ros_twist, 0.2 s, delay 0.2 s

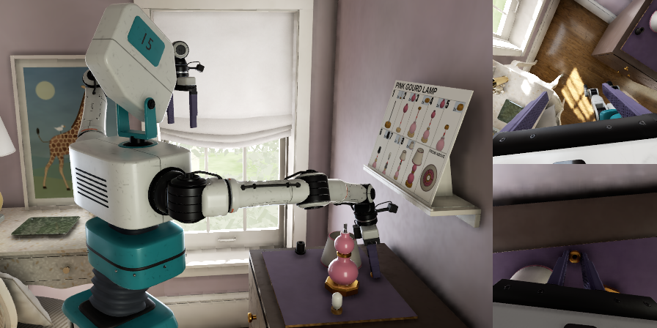R 656 -383 876, 14 -17 -98, -79 -62 0, 28. L 438 313 1296, 0 0 -100, 0 -100 0, 128. Base. Camera -514 -1009 1544, 67 70 -25, 72 -70 0

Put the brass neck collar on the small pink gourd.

right_twist: {linear: {x: -0.032, y: 0.010, z: 0.157}, angular: {x: 0.00, y: 0.00, z: 0.00}}
right_gripper: {position: 0.000}
left_twist: {linear: {x: 0.000, y: 0.000, z: 0.000}, angular: {x: 0.00, y: 0.00, z: 0.00}}
left_gripper: {position: 0.128}
cmd_vel: {linear: {x: 0.000, y: 0.000}, angular: {z: 0.00}}
